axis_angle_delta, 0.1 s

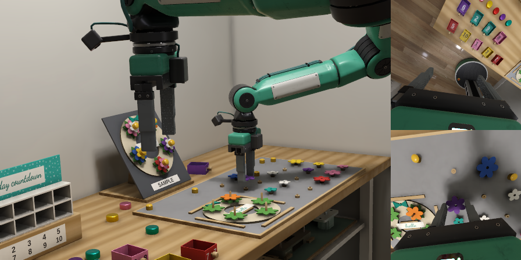R 426 -380 53, 0 0 -100, -33 -95 0, 44. L 467 362 310, 0 0 -100, 0 -100 0, 110. Base. Camera 236 1246 483, 19 -96 -18, -98 -19 -4

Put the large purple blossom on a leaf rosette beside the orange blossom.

right position: -1.0 2.5 1.4; rotation: 0.00 0.01 1.00 5.5; gripper: 4.1
left position: 0.0 0.0 0.0; rotation: 0.25 -0.97 0.04 0.1
base: 0.0 0.0 0.0
